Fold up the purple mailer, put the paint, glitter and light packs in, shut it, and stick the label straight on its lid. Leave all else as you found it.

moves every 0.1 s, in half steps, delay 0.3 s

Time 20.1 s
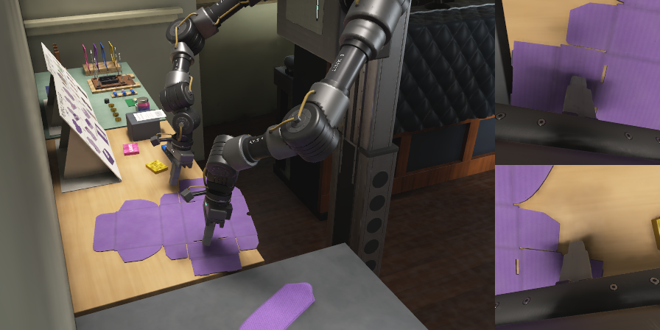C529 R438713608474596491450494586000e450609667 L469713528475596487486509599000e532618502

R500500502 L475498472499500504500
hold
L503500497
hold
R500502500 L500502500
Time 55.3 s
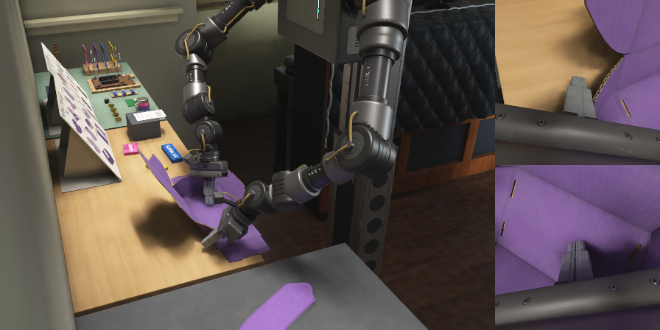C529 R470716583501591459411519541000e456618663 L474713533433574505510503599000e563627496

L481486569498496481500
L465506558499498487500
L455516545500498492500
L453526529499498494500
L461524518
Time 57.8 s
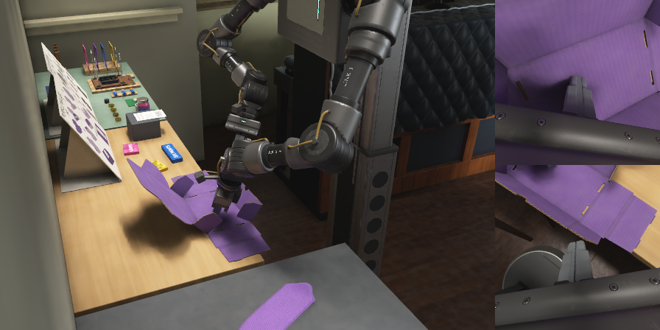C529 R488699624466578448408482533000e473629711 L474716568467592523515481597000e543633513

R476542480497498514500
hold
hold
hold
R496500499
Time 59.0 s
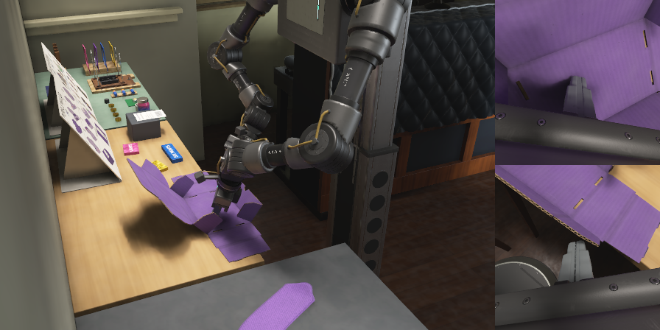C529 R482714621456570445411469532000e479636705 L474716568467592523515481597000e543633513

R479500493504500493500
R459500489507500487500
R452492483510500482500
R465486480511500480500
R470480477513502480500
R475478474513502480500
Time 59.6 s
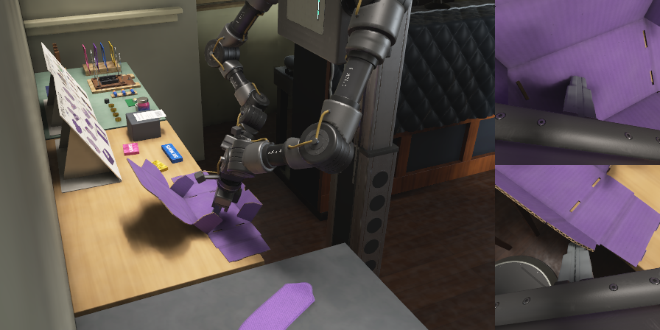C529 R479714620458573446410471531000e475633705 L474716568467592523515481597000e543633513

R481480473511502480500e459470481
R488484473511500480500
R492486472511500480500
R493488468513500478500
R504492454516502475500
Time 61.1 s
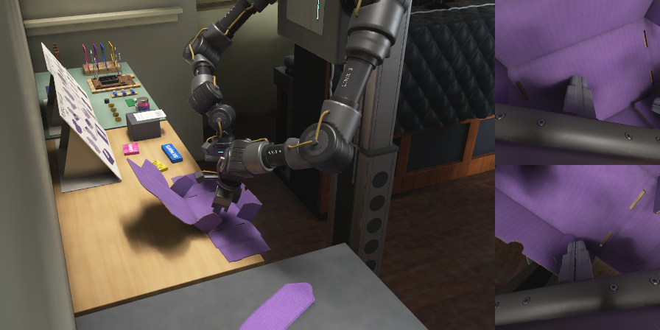C529 R482710599502598478406509532000e462626672 L474716568467592523515481597000e543634513

R458488450486516499500 L547408471492482517500
R460492448482522498500 L566422459489478522500e585484441
R462498451482522500500 L570434450489476524500e603482443
R468516458482522498500 L570460442489476522500e628492458
R478536471484520499500 L567482437491478521500e647504483
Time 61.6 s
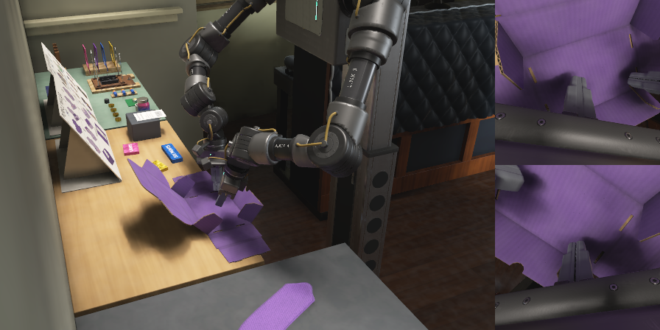C529 R474708591502597474407512536000e460623668 L479703565462591518510484598000e550632505

R489536483488516499500 L569502439489478520500e654516509
R497520493 L569512446489480520500e642520533
L572522452489480520500e630524553
L577536458487478520500e615524564
L584554461487474522500
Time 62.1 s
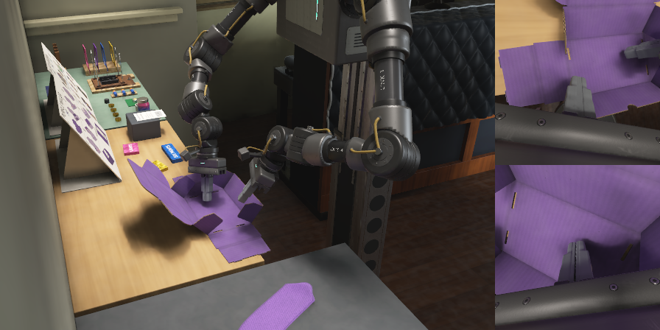C529 R468713582498592461415519550000e464627669 L497694552444583501492493599000e586632500

L578570464485474523500
R500504500 L565584465484474525500
R500518500 L532592466486474526500
R500532500 L500594463487474524500
R500528500 L460576458487474524500
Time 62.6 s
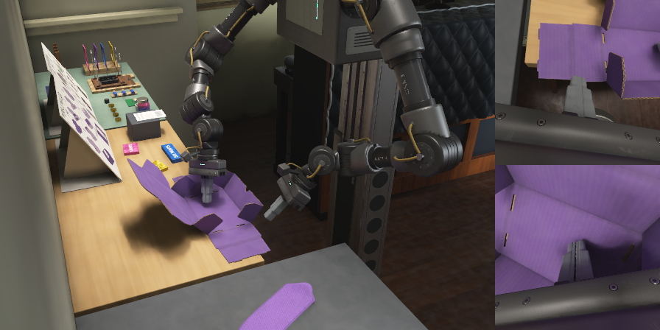C529 R468713582497592461415519550000e464627669 L514704543433573485477498597000e606636511

L436550457487476522500e436546570
L446524468493482513500
hold
L497502495500498500500
hold
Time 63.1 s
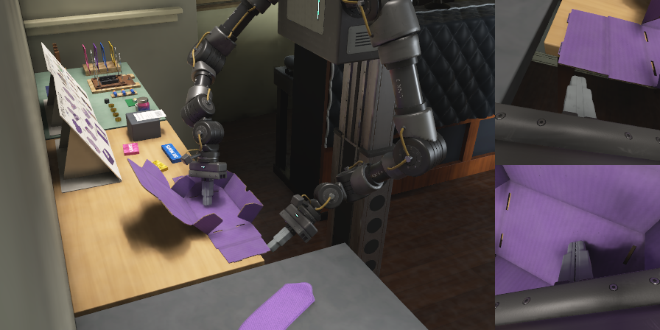C529 R468716582497592460415518550000e465628668 L512723534425555463457502590000e601646530

hold
hold
hold
hold
hold
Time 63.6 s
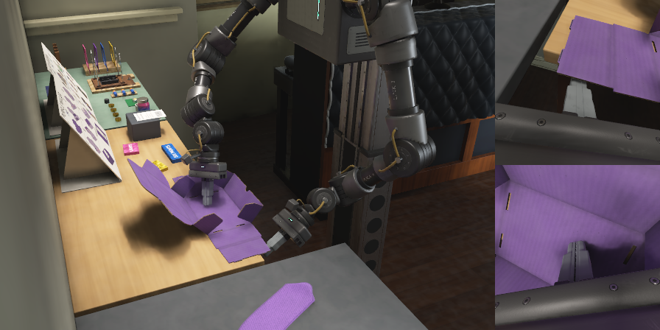C529 R468716582497592461415518550000e465628668 L509724532425553460454502589000e598647532

hold
L497486493505506497500
L499470487511514496500
L500460484513518495500
L499460485516518493500
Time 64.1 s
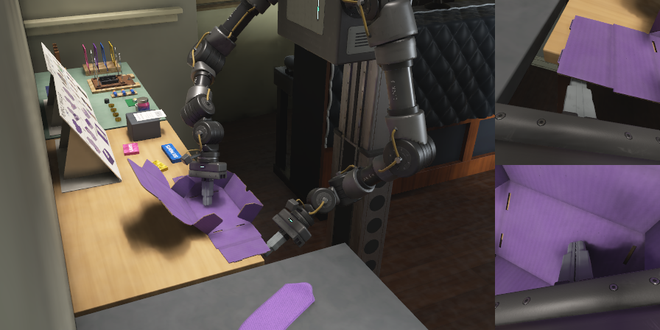C529 R468716582497592461415518550000e465628668 L509724532425553460454502589000e598647532

L495452493521520488500
L494442501526522483500
L494438511529522482500
L494440517531522482500
L489448522528518484500
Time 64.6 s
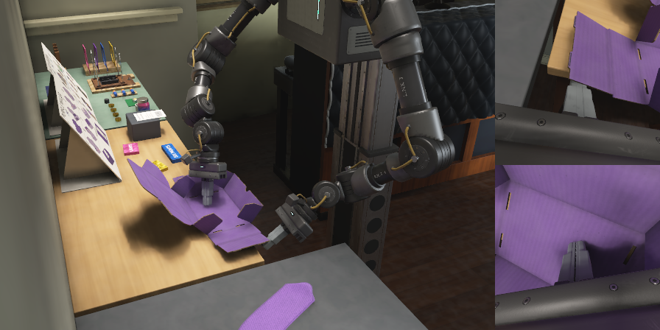C529 R468716582497592460415518550000e465628668 L509715530424561477466494594000e603638515

L484454527526514485500e469452438
L479458530524512485500
L476458534522512484500
L469456546526512483500
L462456561530512484500
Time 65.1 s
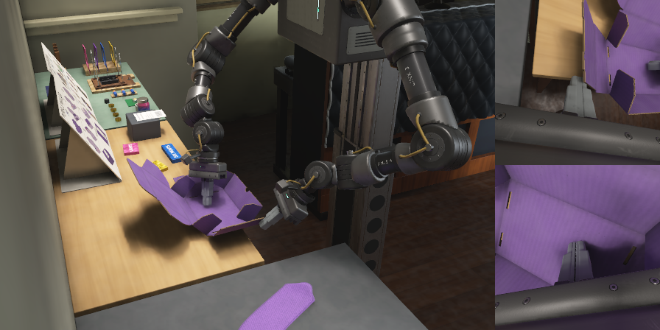C529 R468716582496592460415518550000e465628668 L507700536433574505479474594000e599622493

L456464568526512485500
L460480561518508492500
L486502519502502498500
L517520469489496506500
L539532435479492510500
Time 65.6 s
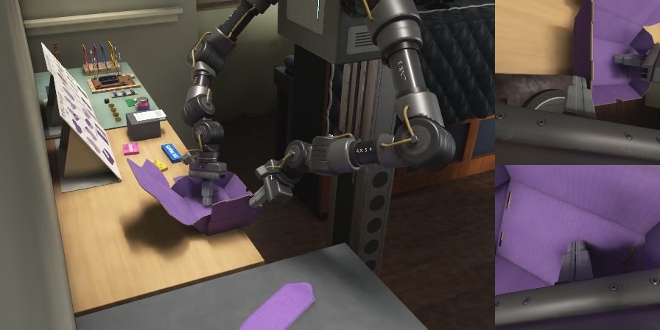C529 R468716582497592460415518550000e465628668 L501691547442578525483459590000e588620488

L540536429477490513500
L532538439477490513500
R502512502 L520540457479490514500
R503476505 L514542466479488514500
R504438509500498500500 L513540470481488514500e525528536
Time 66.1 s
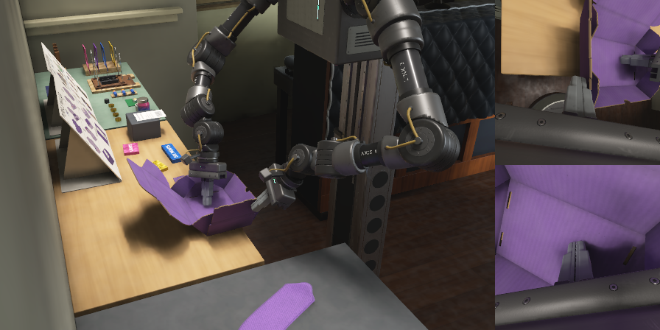C529 R468716582497592460415518550000e465628668 L504695541439577517482466592000e594620490

R501422513499484504500 L511526480486492509500e513518523
R500436520501470506540
R499454524503462507540 L502502500
R497458524505460507540e463458508
R495458523505460507540e464456506
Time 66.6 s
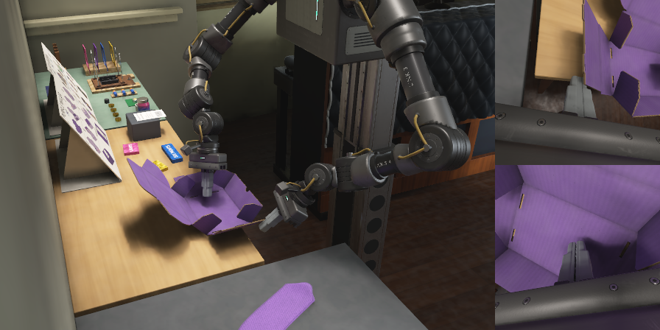C529 R468707583497592460414518547000e461625672 L508704533430572500478479595000e602625496

R497458524503458507540e466456507
R496460526503458507540
R494462529502458509540
R490474535502460509534
R487490540505460507500
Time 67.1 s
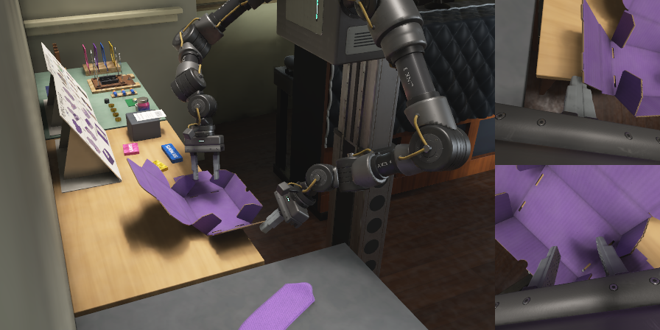C529 R468696589504593463402511517061e453616675 L508704533430572499477479595000e602626497

R482504543505460507500
R483514541503460507500
R484524535503462507500
R488532526503462507500
R495524513501474504500
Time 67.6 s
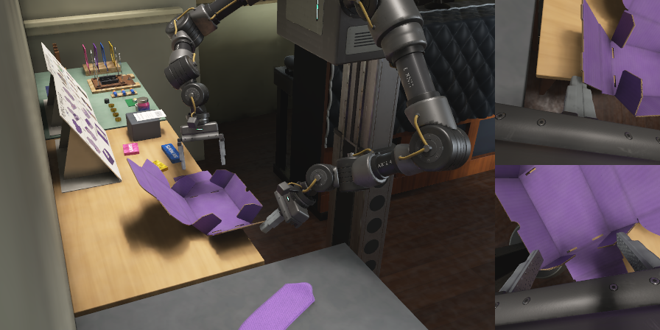C529 R465691599510594468402504479110e447607680 L508704533430572499477479595000e602626497

hold
hold
hold
hold
hold
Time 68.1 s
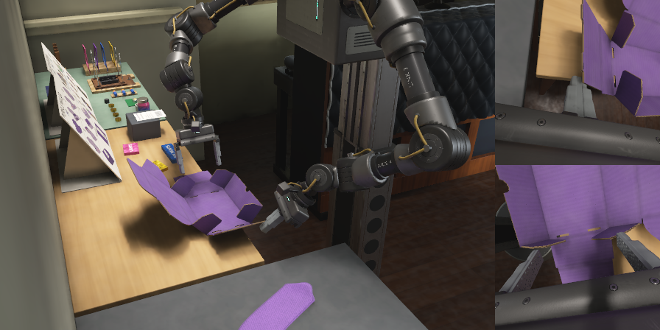C529 R462696603513595471409500458110e447607680 L508704533430572499477479595000e602626497

R503502503 L502500502
hold
R504500501
L502498500
hold
R500500500
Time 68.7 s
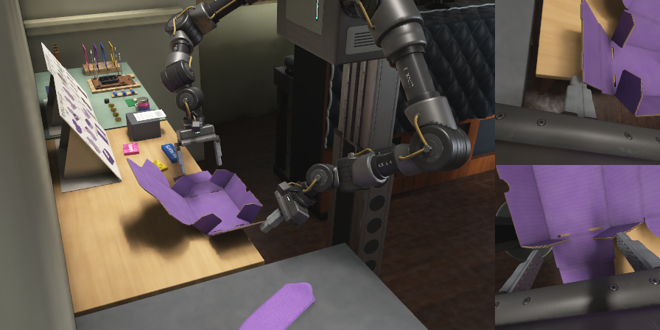C529 R463696604513595471409500459110e447607680 L509704533430572499477479595000e602626497

R500504500
R498516498500502502500
R497524495
R497520497
R498510498500500500478
R502512498502500498500
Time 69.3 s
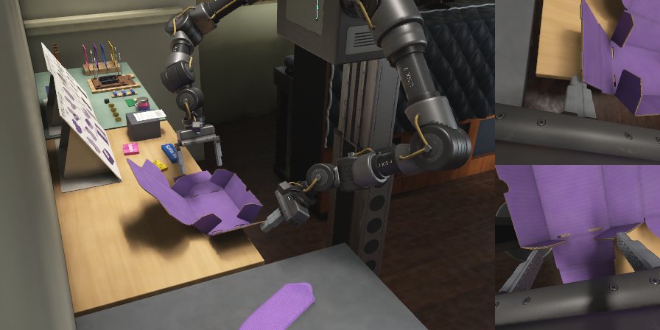C529 R463698603513595471409500459110e448609680 L509704533430572499477479595000e602626497

R503514495502500498460
R504516493503500497461
R504518493503500497460
R504520493502500498467
R506520493502500498462
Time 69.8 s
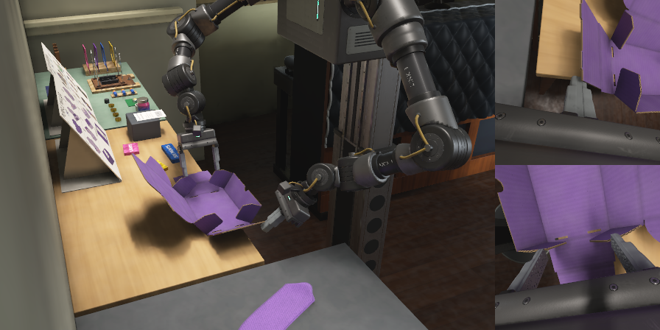C529 R463699602511595471409498460087e449609679 L509704533430571499477479595000e602626497

R506520493
R503518495500500500486
R502516500
R499516504
R499522506
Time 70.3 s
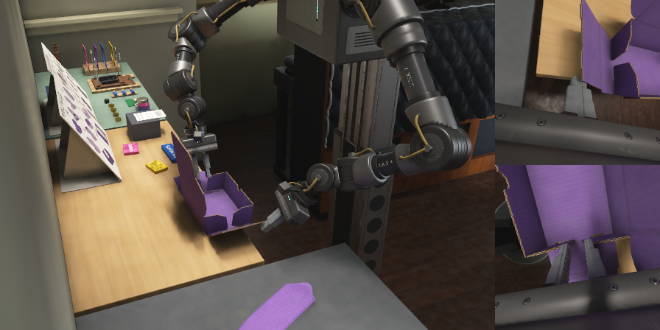C529 R464703600513595472409500460019e450611676 L509704533430572499477479595000e602626497

R499526506
hold
hold
L487486512507506495500
L480470524517510489500
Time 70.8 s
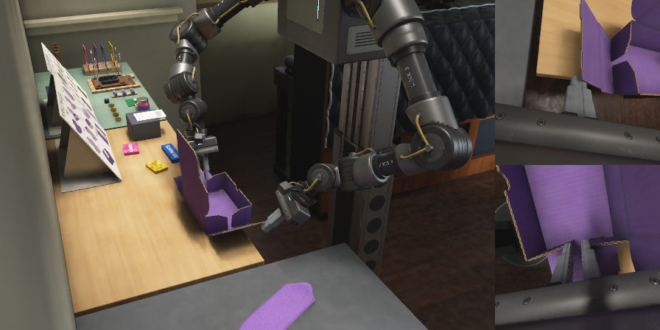C529 R464704599512595470409499460013e451613676 L509704533430571499477479595000e602625497

R499520506 L475458531521512486500
L474458533521512486510
L475462531521512486500
L475466531521510486500
L477468532521508488500
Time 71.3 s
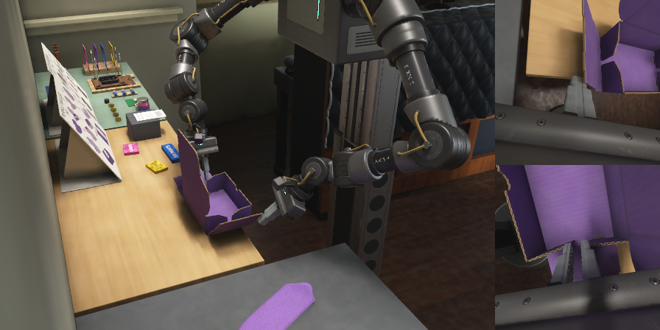C529 R464704599512595470409499460013e451613676 L507699537434574508481473594000e599622493

L476470536519508488514
L472484543516506485500
L465498550512504482517
R498520508 L465518550507502485500
L467530540504500491516
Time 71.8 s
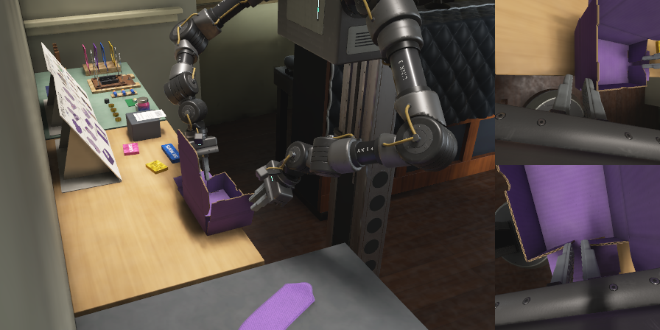C529 R464704599512595470409499460013e451613676 L502691545442578526485459590024e589618487

L471540530503500497500
L468542524504500501503
L467550521
L464552523498500500492
L470544514485494493500e462528533
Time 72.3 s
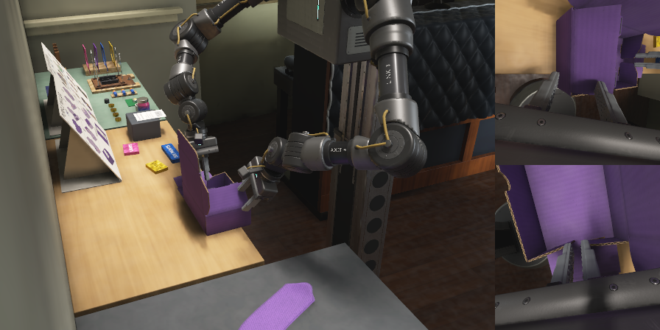C529 R465704599512595470409499460013e451613676 L494694555450581532482454587054e577625492

L479532504474488488484e458522532
L489524495467484484500e458522532
R500520508504500499500 L491524496465484484495
L495524493463484484500
L497524493465484484497
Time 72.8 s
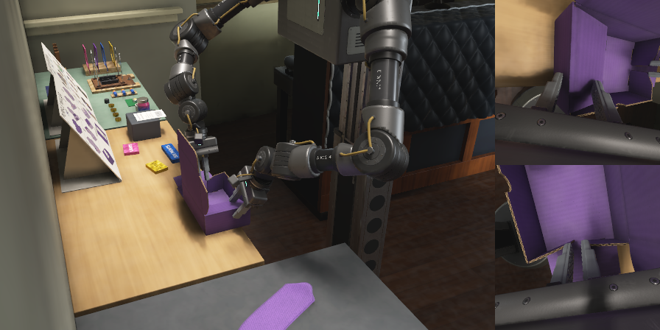C529 R464704599512595470408499460013e451613676 L488704558452584524478461590042e570631499

L500520492465484484500
L502518490463484484500
L503514488465484484500
L503510488467486484492
L502504490477490491500
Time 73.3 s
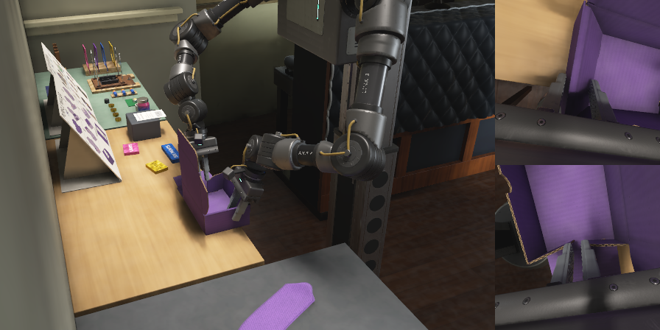C529 R464704599512594470408499460013e451613676 L488709557462592493463492592035e560638510

L502500490489496495490
L503500486498500500500
L503502484504502501490
L500510490512506503490
L499514496521510507490
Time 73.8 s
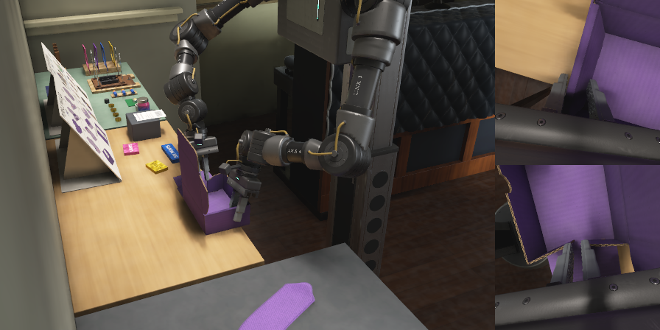C529 R464704599512594470408499460013e451613676 L489710556472592472455513588028e556642520

L498522498517508506500e497474458
L499530496506502501493e489484477
L499528496498500498494e486494497
L498526498498500498495
L498524498500500498495
